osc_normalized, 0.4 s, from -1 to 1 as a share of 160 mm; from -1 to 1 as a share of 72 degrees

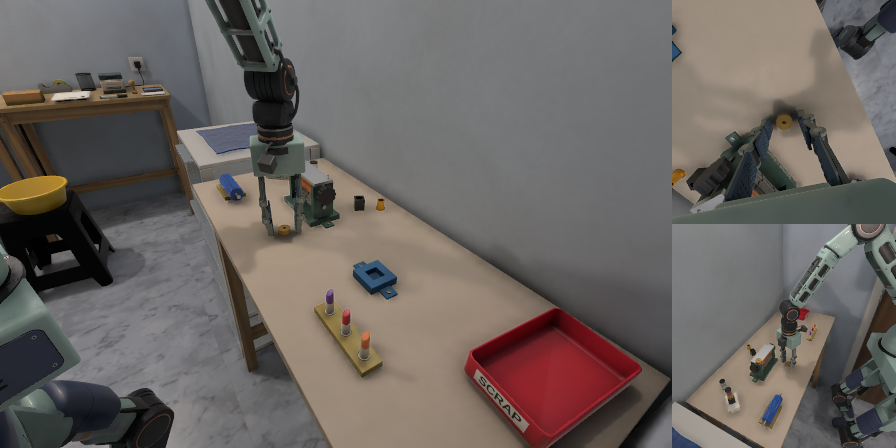R 485 -14 26, 0 0 -100, -77 64 0, 45. Base. Camera 94 -440 388, 68 50 -54, 60 -80 1

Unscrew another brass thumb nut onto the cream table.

[-0.005, 0.002, 0.190, 0.000, 0.000, -0.131, 0.35, 0.000, 0.000, 0.000]
